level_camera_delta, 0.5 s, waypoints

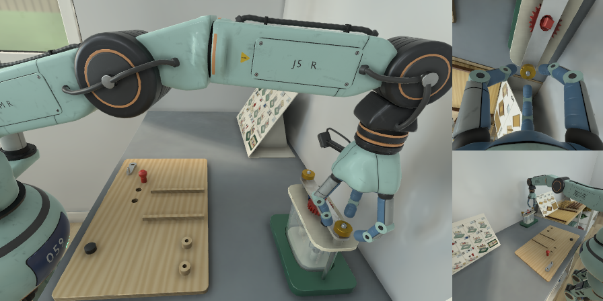R 220 302 301, 1 100 0, 100 0 -10, 42, tips 0 -29 146, 25 15 146, -25 14 146. Base. Camera 492, 2 49 87, 100 -4 0

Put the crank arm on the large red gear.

R500479500500500498499t500500500i500500500m500500500 B500500500
